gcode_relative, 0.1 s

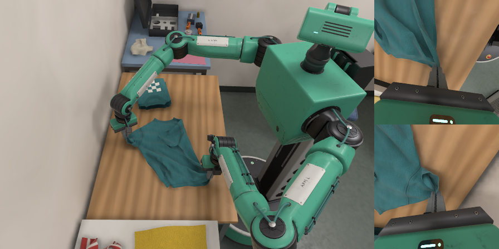R 739 -192 39, 6 0 -100, 94 35 5, 3. L 414 114 64, 13 -1 -99, -98 13 -13, 2. Base. Camera 684 582 999, -20 -62 -76, -97 25 5

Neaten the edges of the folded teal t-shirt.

T1 G91 G1 X0.0 Y0.0 Z0.0 A0.0 B0.0 C0.0 S0.6
T2 G91 G1 X5.2 Y0.9 Z3.5 A0.2 B1.1 C0.7 S1.0
